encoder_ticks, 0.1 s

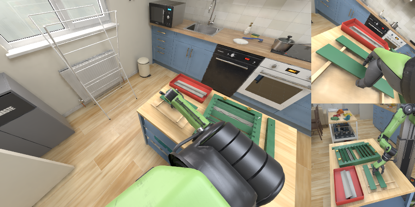R joints 3 36 101 -96 80, 430 -452 31, 0 1 -100, 20 -98 -1, 35, tips 15 12 124, 15 81 125, 7 44 74, -10 40 66. Torso joints 777. Base. Head -35 52. Camera 112 -43 675, 51 -35 -79, -57 -82 0
2077,2455,3194,957,2953,35,15,12,124,15,81,125,7,44,74,-10,40,66,777,0,0,2048,1651,2639

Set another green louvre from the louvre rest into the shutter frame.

2077,2455,3193,957,2953,27,15,18,124,15,76,125,7,44,74,-10,40,65,777,0,0,2048,1652,2639
